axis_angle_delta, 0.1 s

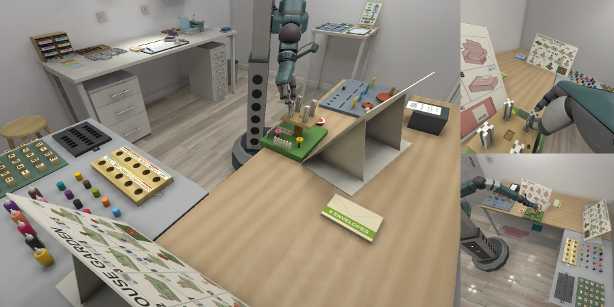R 58 -756 966, 33 -20 -92, -49 -87 1, 3, tips 16 35 124, 16 61 125, 7 45 63. Base. Camera -17 -1560 1357, -14 77 -62, 99 16 -2

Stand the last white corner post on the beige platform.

position: 0.2 0.0 -0.6; rotation: -0.31 0.82 -0.49 0.1; gripper: 0.0; thumb: 0.0 0.7 -0.2; index: 0.1 -0.7 -0.2; middle: 0.0 0.0 0.0
base: 0.0 0.0 0.0
